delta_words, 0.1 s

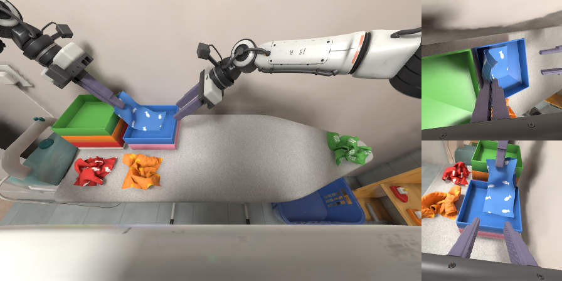R -107 335 362, -75 66 0, 0 0 100, 50. L -305 314 364, 48 88 -1, 87 -48 -4, 3. Base. Head 0 55. Camera 1341, 0 82 57, 100 0 0

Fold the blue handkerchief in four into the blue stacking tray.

R left 19 down 2 away 2 tipaway 0 close 3 L right 0 open 3 B500500500 E500500
